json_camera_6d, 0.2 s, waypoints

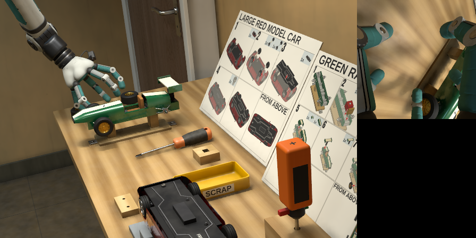R -206 -55 1691, 70 70 16, 11 12 -99, 108, tips 0 -60 146, 57 -19 146, 36 49 147, -36 52 146, -58 -19 147. Base. Camera 628, -11 -92 -38
{"arm": {"position": [-0.206, -0.055, 1.691], "rotation": [0.710, -0.704, -0.001, 0.114, 0.116, -0.987], "gripper": 0.108, "thumb": [0.000, -0.060, 0.146], "index": [0.057, -0.019, 0.146], "middle": [0.036, 0.049, 0.147], "ring": [-0.036, 0.052, 0.146], "little": [-0.058, -0.019, 0.147]}, "base": [0.000, 0.000, 0.000]}

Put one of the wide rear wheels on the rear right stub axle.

{"arm": {"position": [-0.207, -0.060, 1.691], "rotation": [0.705, -0.709, -0.004, 0.112, 0.117, -0.987], "gripper": 0.111, "thumb": [0.000, -0.065, 0.146], "index": [0.061, -0.020, 0.146], "middle": [0.038, 0.052, 0.147], "ring": [-0.038, 0.052, 0.146], "little": [-0.062, -0.020, 0.147]}, "base": [0.000, 0.000, 0.000]}
